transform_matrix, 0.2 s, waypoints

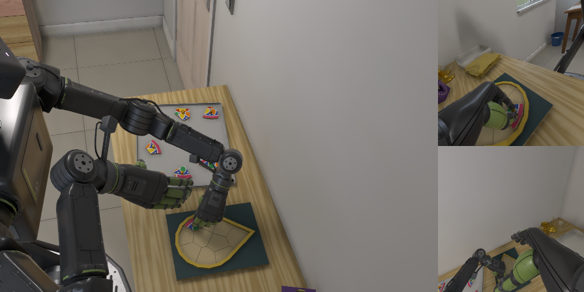R 387 -75 449, 33 65 -68, 87 -50 -6, 96, tips 15 -12 123, 21 106 124, 4 106 125, -13 107 122, -28 104 102. L 479 50 40, -31 6 -95, 24 97 -1, 0, tips 15 -38 125, 16 -58 127, 7 -44 66, -10 -42 59, -22 -41 54. Base. Camera 390 -673 1264, 12 63 -77, 99 -9 8
right matrix: 0.377 0.867 0.327 0.387 0.571 -0.495 0.655 -0.075 0.729 -0.061 -0.682 0.449; gripper: 0.096; thumb: 0.015 -0.012 0.123; index: 0.021 0.106 0.124; middle: 0.004 0.106 0.125; ring: -0.013 0.107 0.122; little: -0.028 0.104 0.102
left matrix: -0.919 0.245 -0.310 0.479 0.237 0.969 0.064 0.050 0.316 -0.015 -0.949 0.040; gripper: 0.000; thumb: 0.015 -0.038 0.125; index: 0.016 -0.058 0.127; middle: 0.007 -0.044 0.066; ring: -0.010 -0.042 0.059; little: -0.022 -0.041 0.054
base: 0.000 0.000 0.000

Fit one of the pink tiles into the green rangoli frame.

right matrix: 0.378 0.867 0.326 0.387 0.572 -0.495 0.654 -0.075 0.728 -0.060 -0.683 0.449
left matrix: -0.919 0.246 -0.309 0.479 0.237 0.969 0.065 0.051 0.316 -0.014 -0.949 0.037; gripper: 0.001; thumb: 0.015 -0.046 0.122; index: 0.017 -0.050 0.124; ring: -0.010 -0.041 0.059; little: -0.021 -0.041 0.054
